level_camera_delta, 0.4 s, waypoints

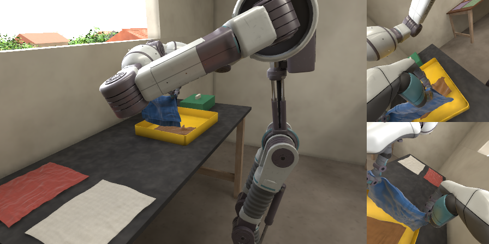R -224 322 1357, 0 100 0, -51 0 -86, 0, tips 20 48 152, 31 62 155, 7 57 152. L -58 313 1256, 0 100 0, -52 0 -86, 0, tips 23 -45 151, 29 -65 153, 7 -58 153. Base. Camera 565, -1 35 94, 100 3 0

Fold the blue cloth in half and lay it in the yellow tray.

R540510540499497499500t504520493i498485494m500496498 L540510540501500499500t500486495i500510496m500505497 B500500500
